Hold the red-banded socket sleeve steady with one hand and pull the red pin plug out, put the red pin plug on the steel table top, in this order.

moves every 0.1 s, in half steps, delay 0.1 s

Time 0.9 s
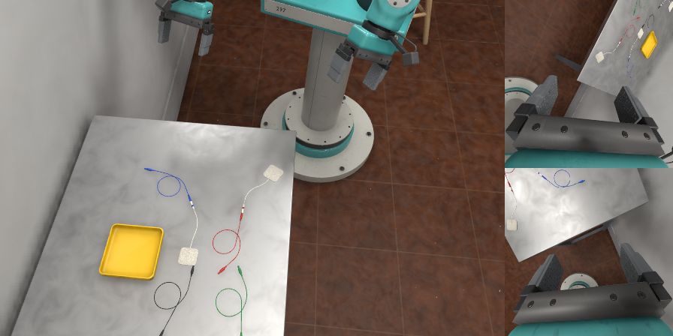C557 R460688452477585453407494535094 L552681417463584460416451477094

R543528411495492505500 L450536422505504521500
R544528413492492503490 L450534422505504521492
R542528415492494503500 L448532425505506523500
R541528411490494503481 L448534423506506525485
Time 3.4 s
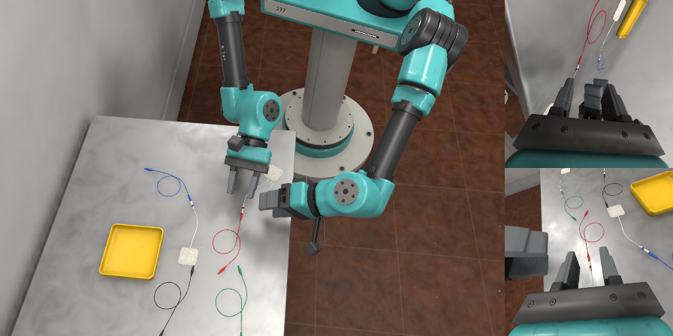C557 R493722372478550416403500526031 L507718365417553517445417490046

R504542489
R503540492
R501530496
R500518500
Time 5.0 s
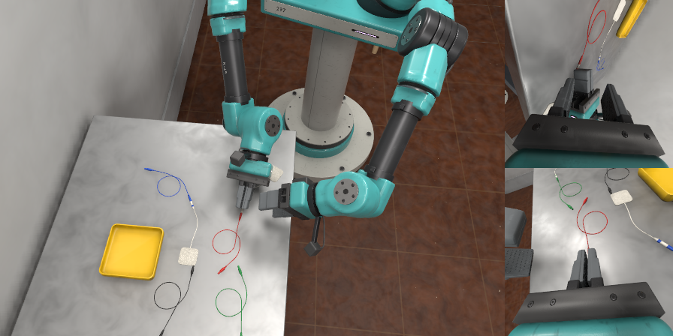C557 R494732370478550416403500525003 L507718365417553517445417489045

R504462516521482493500 L483510507502496500500
R508458525523476491500 L481510505502496500500
R506464527519478491500 L482510505502496500500
R504476526515484494500 L486508504
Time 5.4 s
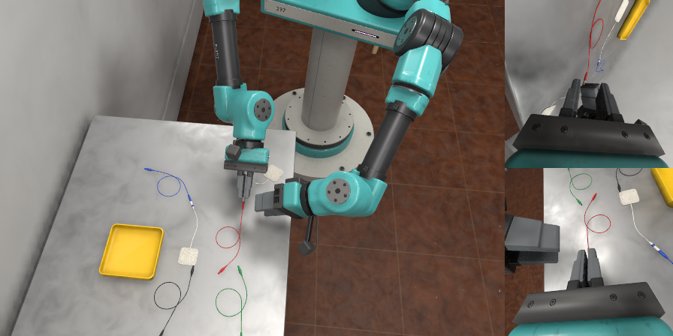C557 R495724374493563422401503511003 L503720366417553516445417487028

R504490514 L494504501502498500500
R501496504
hold
hold
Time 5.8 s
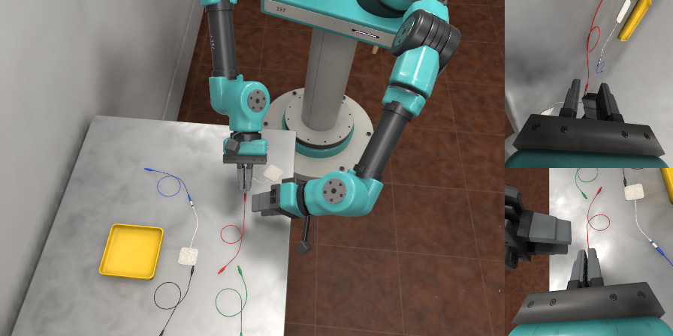C557 R496722376498567426400504507003 L502721367416553516445418485028

L488506504500500500482
L477514509502500500500
L468518515504500499500
L468518515506500501500
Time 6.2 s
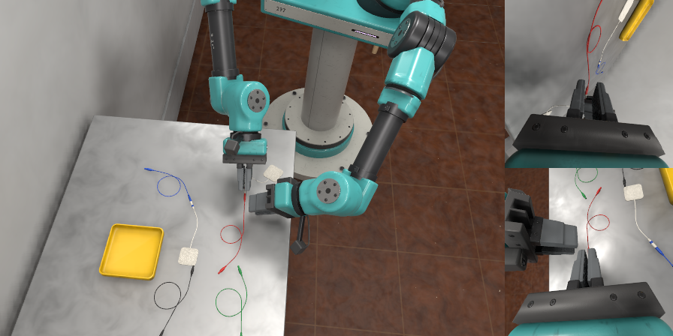C557 R496722376498567425400504507003 L499723368417553516445418484011

L476512514
L487508508
hold
L498502502
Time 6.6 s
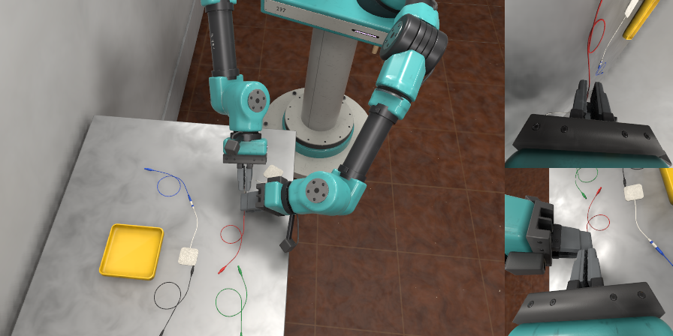C557 R496722376498567425400504507003 L494725370416552518445418482010

L498500502500500500490
hold
hold
hold
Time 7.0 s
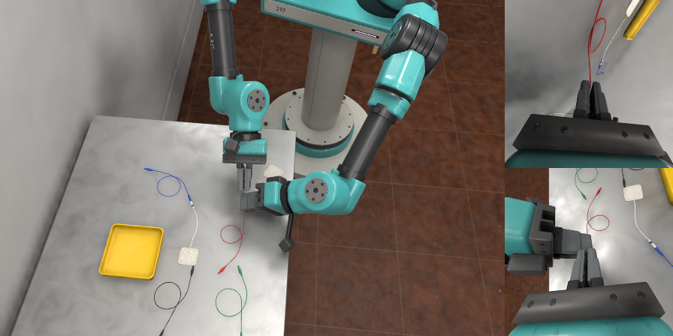C557 R496722376498567425400504507003 L494725371416552518445418482004

hold
hold
L499502494
L499502490
L500504484
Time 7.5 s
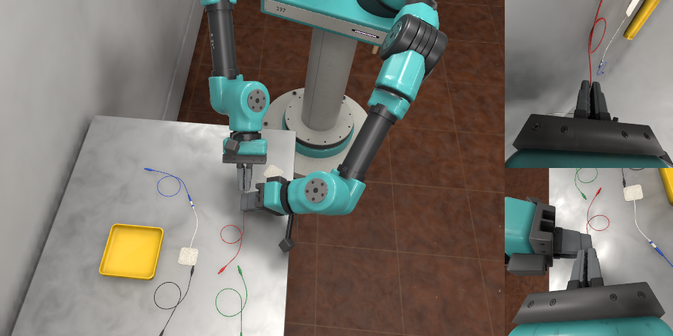C557 R496722376497566425400504507003 L494725371416552518445418483004

L499504478500498500500
L500506472
L498506476
L500506488
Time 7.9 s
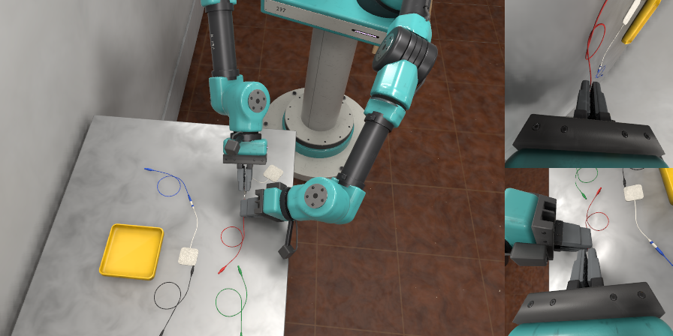C557 R496722376498567425400504507003 L494726367417552518445418482004

L499502496
hold
hold
R493518495494510503500 L501498496493502497500
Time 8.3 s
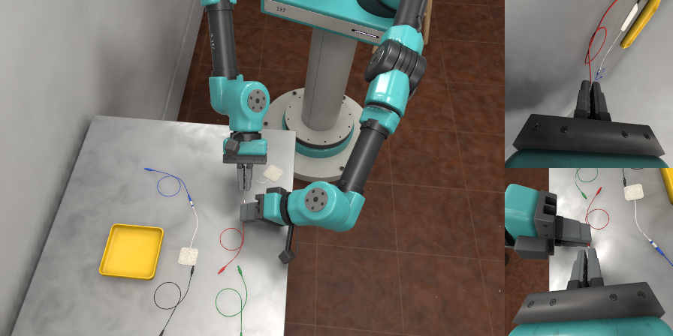C557 R496722376498567426400504507003 L494727365416552518445418482004

R488536490487520508500 L501500494485502496500
R490546489479524509500 L501502492479502495500
R491538493475524510500 L502500490477502493500
R493528497481518507500 L502504490477502493500
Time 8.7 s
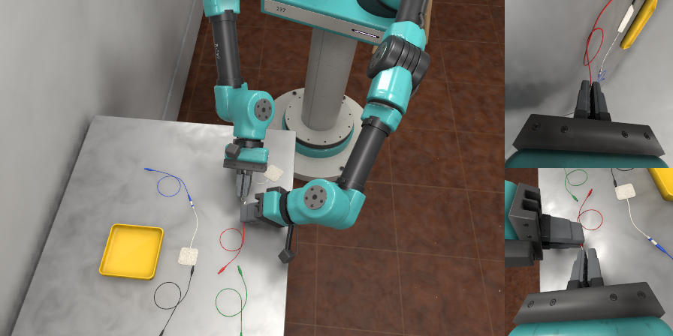C557 R494728375486559421402501518003 L494727364418555514443418491004

R498516500486510504500 L503502492477504493500
R500506500 L501500492476504491500
R500502500498502500513 L501504494478504491500
R500500500 L501504494479504493500
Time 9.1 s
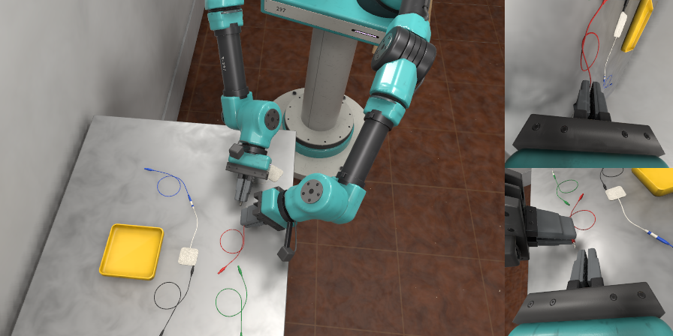C557 R493732375477550417404500527003 L494728362421561506439421507004

R500498500500500500520 L499506496477506493500
R498486502 L499504496476506491500
R496472511 L499504496478506491500
R486458530502500500500 L500506498478506491500
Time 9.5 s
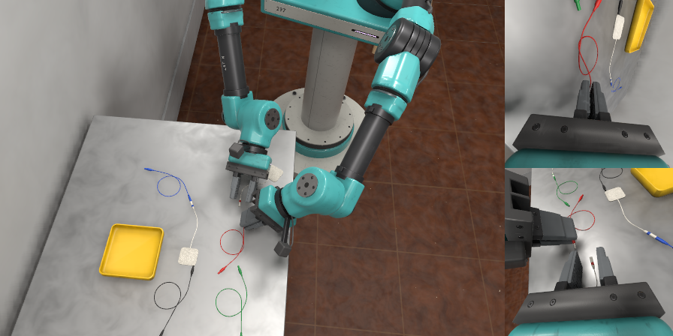C557 R493731375476550417404500527027 L494728361425566498435427522004

R477448550504500499500 L500506500478506491500
R471454565506502497500 L498506500478508491500
R470466569508502497500 L498508500478508491500
R473478563508502499500 L500506500483506494500
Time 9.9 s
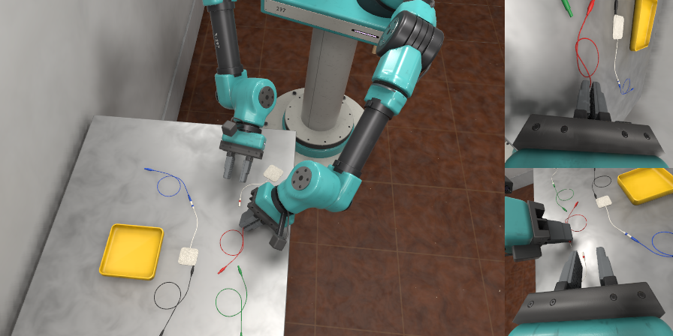C557 R489721385476552418404500528027 L494730360429570490433436537004

R479486550508502499500 L500504500489504496500
R488494528 L500502500
hold
hold
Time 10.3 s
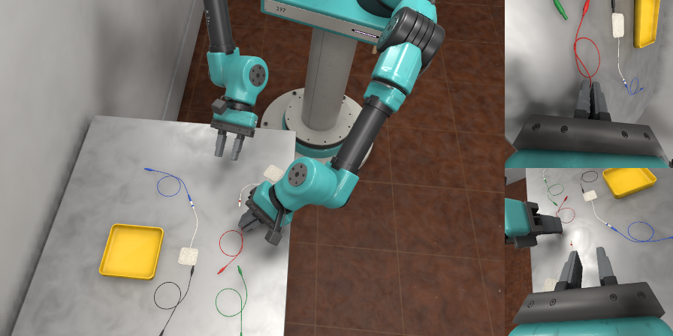C557 R485717395476556421404500529027 L494731360431571486432442545004

hold
hold
L500498500500500500510
L500494500500500500508
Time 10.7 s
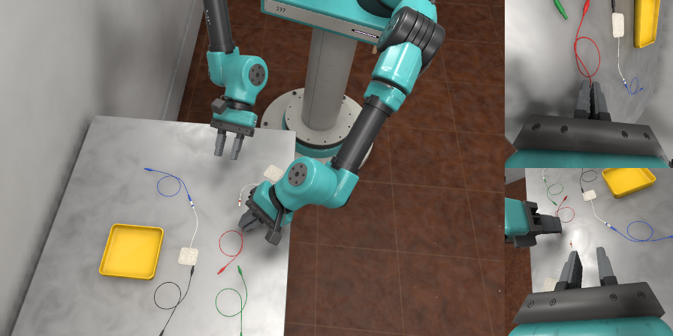C557 R485718395476556421404500529027 L494731360431571486432442545004

L500484500498500502500
L502472502497500505514
L511454504496500511500
L522442509492500517500
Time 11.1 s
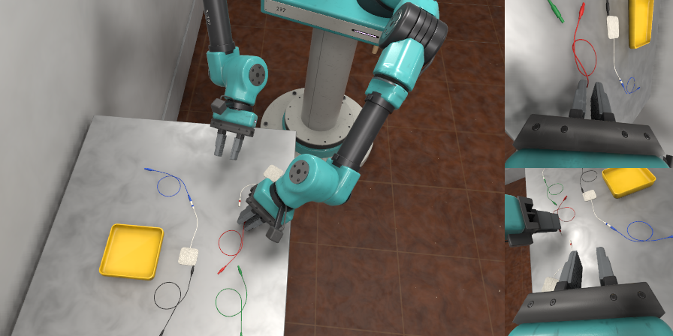C557 R485718395476556421404500529027 L494727361430570485433442546012

L532440513493500519500
L539448517492500517500
L539460517494500513500
L530472514495500509500
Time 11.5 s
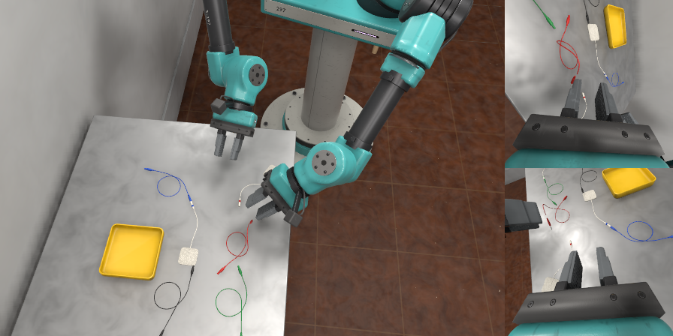C557 R485718395476556421404500529027 L501715363421559482441436549026

L515486506
L504496501
hold
hold
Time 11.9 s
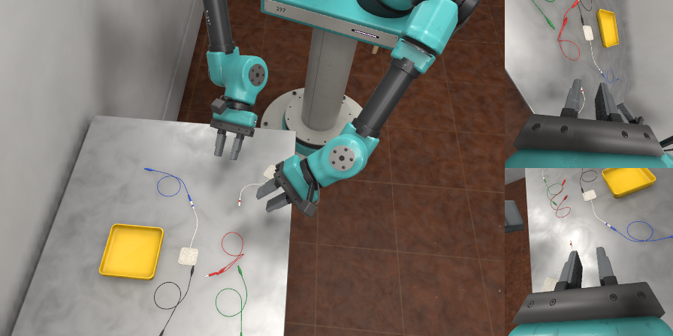C557 R485718395476556421404500529027 L505711365419555481444434550026

hold
hold
hold
hold
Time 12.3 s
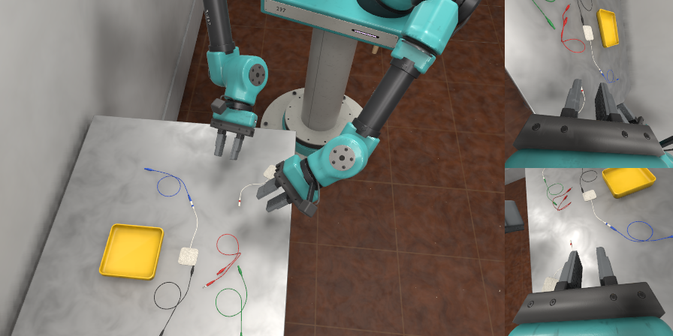C557 R485718395476556421404500529027 L505711365419555481444434550026

hold
hold
hold
hold
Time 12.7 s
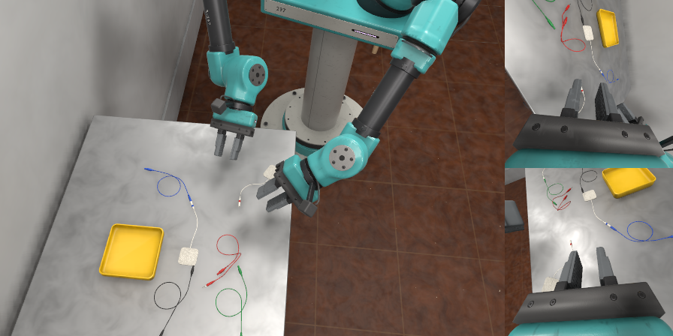C557 R485718395476556421404500529027 L505711365419555481444434550026

hold
hold
hold
hold
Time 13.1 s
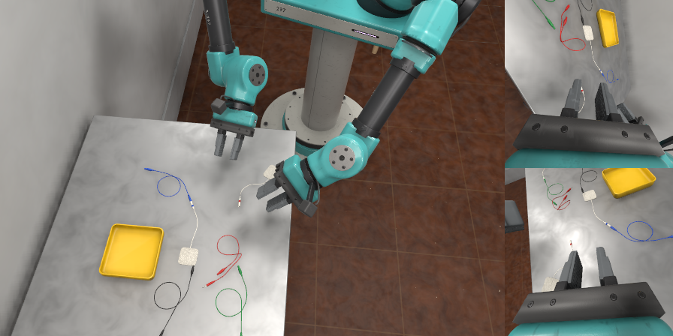C557 R485718395476556421404500529027 L505711365419555481444434550026

hold
hold
hold
hold
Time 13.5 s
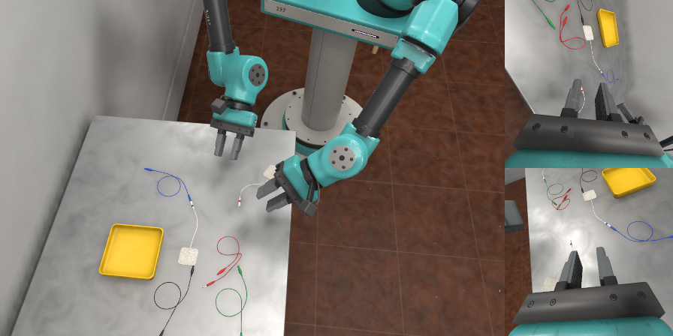C557 R485718395476556421404500529027 L505711365419555481444434550026

hold
hold
hold
hold
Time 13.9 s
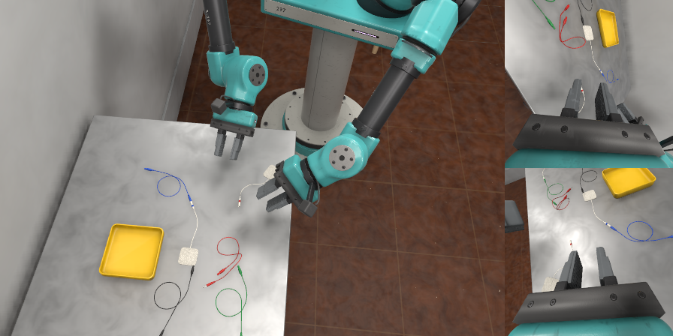C557 R485718395476556421404500529027 L505711365419555481444434550026

hold
hold
hold
hold
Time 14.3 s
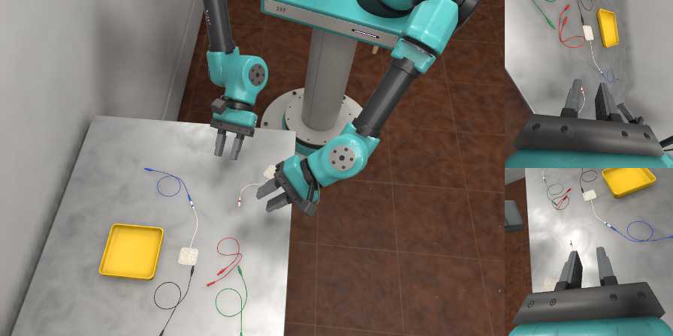C557 R485718395476556421404500529027 L505711365419555481444434550026

hold
hold
hold
hold
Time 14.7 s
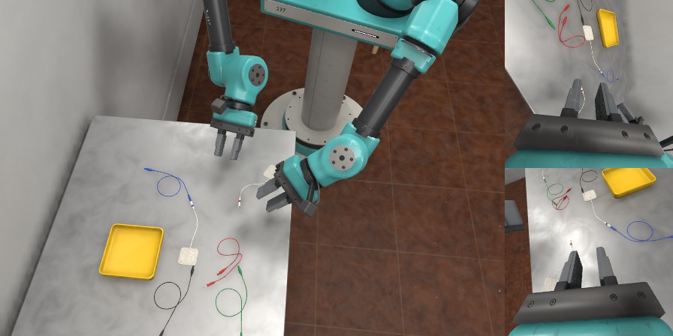C557 R485718395476556421404500529027 L505711365419555481444434550026

hold
hold
hold
hold
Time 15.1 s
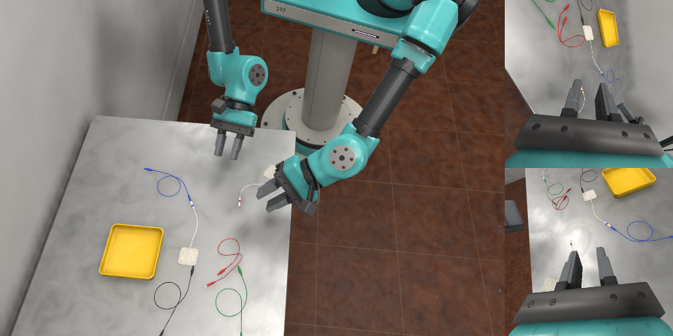C557 R485718395476556421404500529027 L505711365419555481444434550026

hold
hold
hold
hold
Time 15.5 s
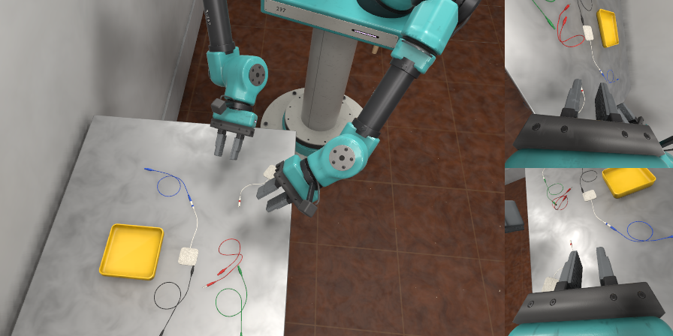C557 R485718395476556421404500529027 L505711365419555481444434550026

hold
hold
hold
hold
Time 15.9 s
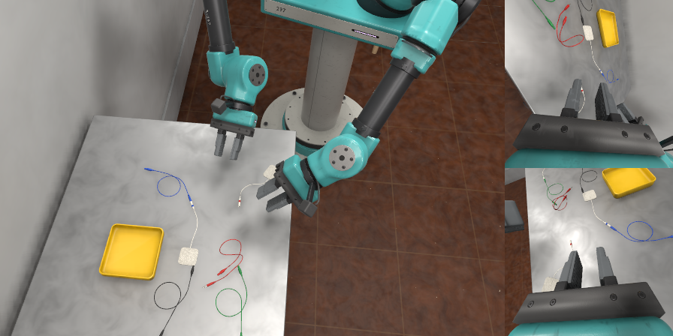C557 R485718395476556421404500529027 L505711365419555481444434550026

hold
hold
hold
hold
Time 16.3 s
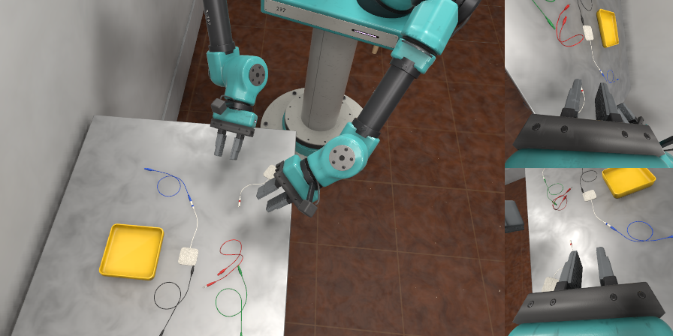C557 R485718395476556421404500529027 L505711365419555481444434550026

hold
hold
hold
hold
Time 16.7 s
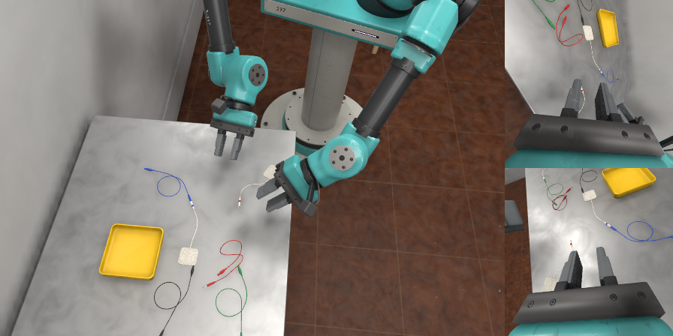C557 R485718395476556421404500529027 L505711365419555481444434550026

hold
hold
hold
hold
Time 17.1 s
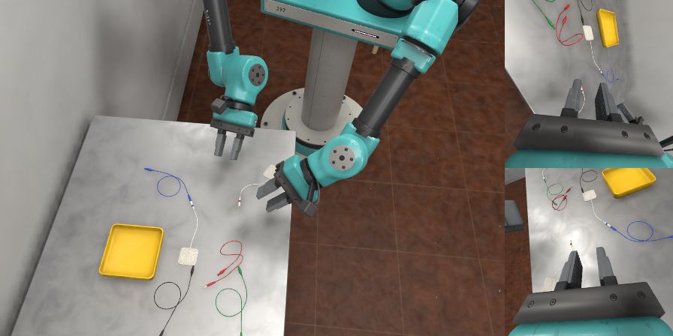C557 R485718395476556421404500529027 L505711365419555481444434550026

hold
hold
hold
hold
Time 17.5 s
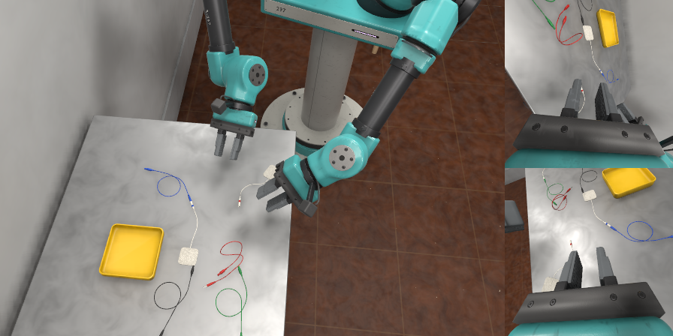C557 R485718395476556421404500529027 L505711365419555481444434550026

hold
hold
hold
hold
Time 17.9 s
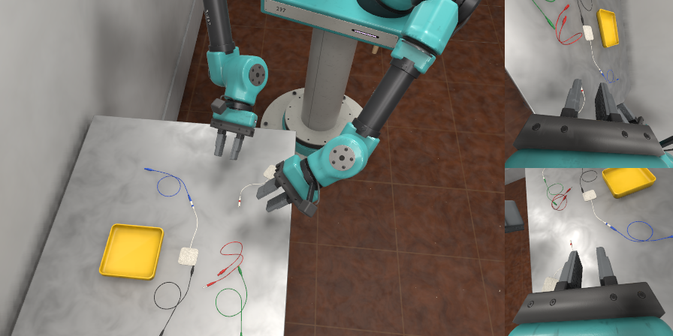C557 R485718395476556421404500529027 L505711365419555481444434550026

hold
hold
hold
L499500496493500497500
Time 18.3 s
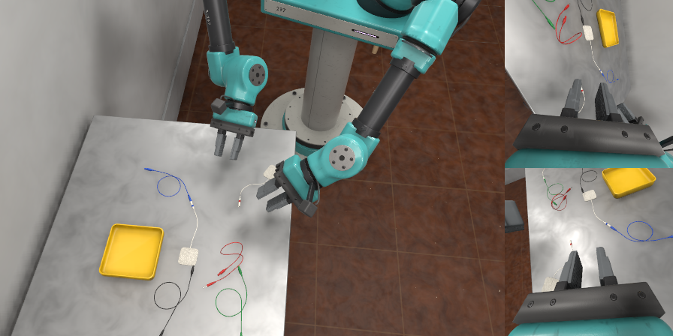C557 R485718395476556421404500529027 L505711365419555481444434550026

L499500490487502494500
L498500484478502489500
L497500480474502486500
L497500480471502484500
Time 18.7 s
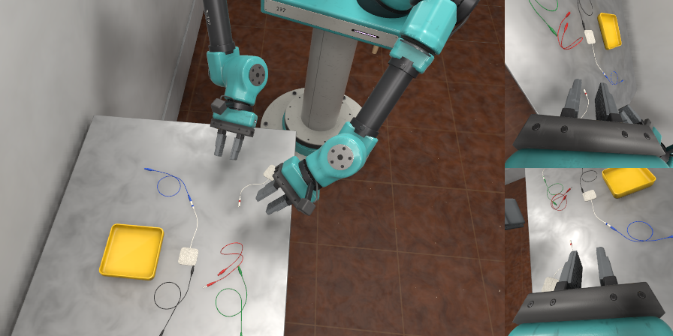C557 R485718395476556421404500529027 L505711363421557476441442557026

L499502480469502484500
L499500480472502486500
L499498478472500486500
L497498478469500484500
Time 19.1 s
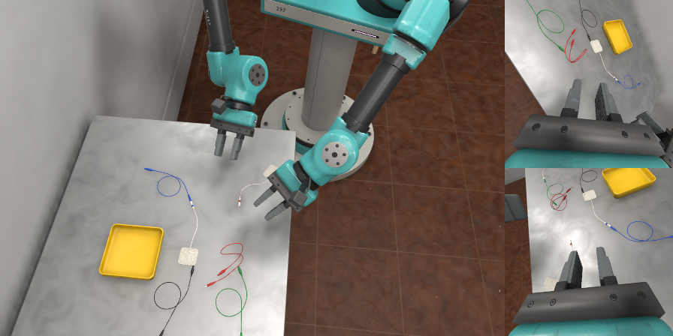C557 R485718395476556421404500529027 L504711358427558465437462568026

L497500480471502484500
L499500480474502486500
L499500480474500488500
L496500484478500489500
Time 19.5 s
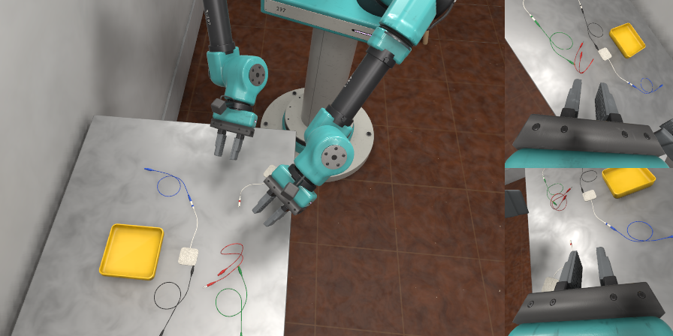C557 R485718395476556421404500529027 L504711354432557453435485575026

L496500488482500490500
L499500492489500492500
hold
hold
